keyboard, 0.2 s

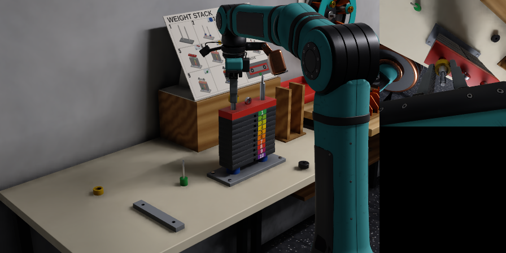R 115 465 1469, 0 100 0, 6 0 100, 29. Camera 719, -1 35 94, 100 3 0

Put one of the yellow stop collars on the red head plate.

> f14 x10
